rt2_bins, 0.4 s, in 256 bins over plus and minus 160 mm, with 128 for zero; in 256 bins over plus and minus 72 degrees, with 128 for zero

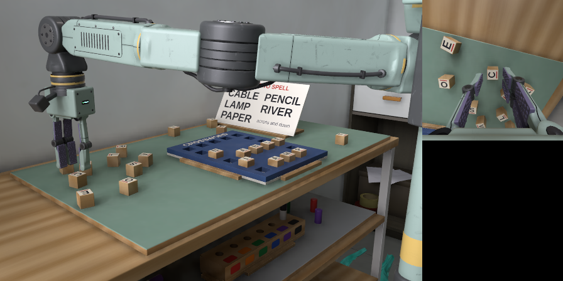R 573 568 71, 0 0 -100, 79 61 0, 40. Base. Camera -298 618 335, 90 -36 -27, -37 -93 -1

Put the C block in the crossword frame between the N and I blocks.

0 129 128 111 128 128 127 221 128 128 128
